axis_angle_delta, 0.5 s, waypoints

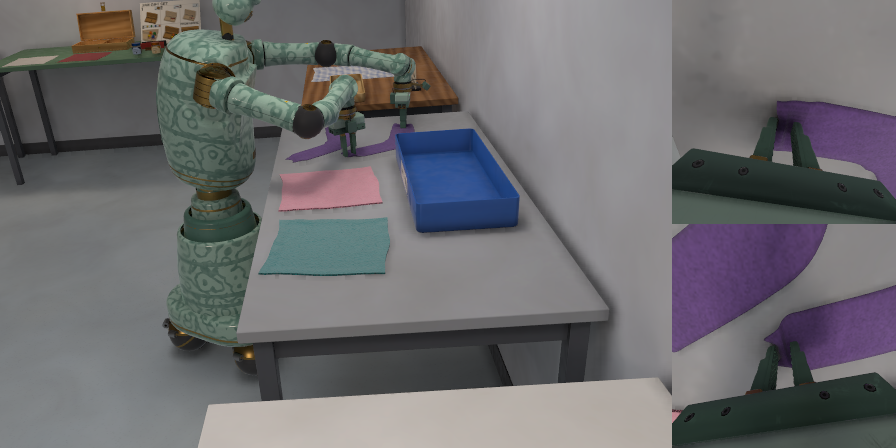R 488 -85 814, 3 1 -100, 90 43 3, 19. L 684 192 814, -1 -3 -100, -14 -99 3, 21. Base. Camera 548 -2094 1510, -5 90 -43, 100 3 -7

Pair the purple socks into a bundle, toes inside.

right position: 0.6 0.2 -0.6; rotation: -0.26 0.96 -0.10 0.9; gripper: 0.6
left position: 0.0 -0.7 -0.3; rotation: 0.36 -0.26 -0.90 0.4; gripper: 0.7
base: 0.0 0.0 0.0
